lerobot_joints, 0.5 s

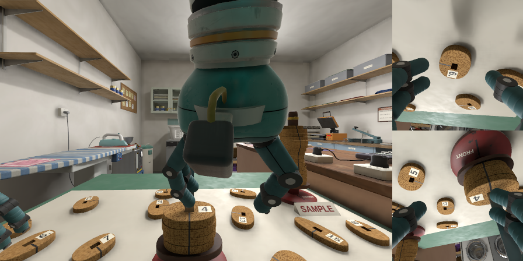R joints 141 42 -101 137 82 -74 51, 363 -39 154, 45 -7 -89, 27 96 6, 70, tips 0 -44 145, 12 43 146, -12 44 147. L joints 36 105 -31 133 75 -45 -45, 424 326 70, 41 -18 -90, 21 97 -10, 62, tips 0 40 145, 12 -39 147, -12 -39 147. Torso joints 427. Base. Head -1 0. Camera 191 -1 234, 100 -2 0, -2 -100 0
{"right_j1.pos": 141.4, "right_j2.pos": 41.6, "right_j3.pos": -100.8, "right_j4.pos": 137.0, "right_j5.pos": 82.3, "right_j6.pos": -74.5, "right_j7.pos": 51.1, "right_grip.pos": 55, "right_thumb_x.pos": 0.0, "right_thumb_y.pos": -43.7, "right_thumb_z.pos": 145.3, "right_index_x.pos": 11.5, "right_index_y.pos": 42.8, "right_index_z.pos": 146.4, "right_middle_x.pos": -11.5, "right_middle_y.pos": 43.6, "right_middle_z.pos": 146.6, "left_j1.pos": 36.4, "left_j2.pos": 105.4, "left_j3.pos": -31.1, "left_j4.pos": 132.8, "left_j5.pos": 75.1, "left_j6.pos": -45.1, "left_j7.pos": -45.1, "left_grip.pos": 49, "left_thumb_x.pos": 0.0, "left_thumb_y.pos": 39.8, "left_thumb_z.pos": 145.5, "left_index_x.pos": 11.5, "left_index_y.pos": -39.1, "left_index_z.pos": 146.7, "left_middle_x.pos": -11.5, "left_middle_y.pos": -39.0, "left_middle_z.pos": 146.8, "t1.pos": 427.1, "forward.pos": 0.0, "left.pos": 0.0, "turn_left.pos": 0.0, "pan.pos": -1.1, "tilt.pos": 0.0}

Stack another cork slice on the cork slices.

{"right_j1.pos": 133.3, "right_j2.pos": 44.2, "right_j3.pos": -110.0, "right_j4.pos": 134.4, "right_j5.pos": 81.4, "right_j6.pos": -79.4, "right_j7.pos": 78.0, "right_grip.pos": 51, "right_thumb_x.pos": 0.0, "right_thumb_y.pos": -42.5, "right_thumb_z.pos": 145.3, "right_index_x.pos": 11.5, "right_index_y.pos": 39.9, "right_index_z.pos": 146.4, "right_middle_x.pos": -11.5, "right_middle_y.pos": 40.4, "right_middle_z.pos": 146.6, "left_j1.pos": 36.5, "left_j2.pos": 105.7, "left_j3.pos": -30.9, "left_j4.pos": 132.9, "left_j5.pos": 75.2, "left_j6.pos": -45.1, "left_j7.pos": -45.0, "left_grip.pos": 49, "left_thumb_x.pos": 0.0, "left_thumb_y.pos": 40.7, "left_thumb_z.pos": 145.5, "left_index_x.pos": 11.5, "left_index_y.pos": -39.0, "left_index_z.pos": 147.4, "left_middle_x.pos": -11.5, "left_middle_y.pos": -39.1, "left_middle_z.pos": 146.8, "t1.pos": 426.5, "forward.pos": 0.2, "left.pos": 0.1, "turn_left.pos": 0.0, "pan.pos": -1.1, "tilt.pos": -0.1}
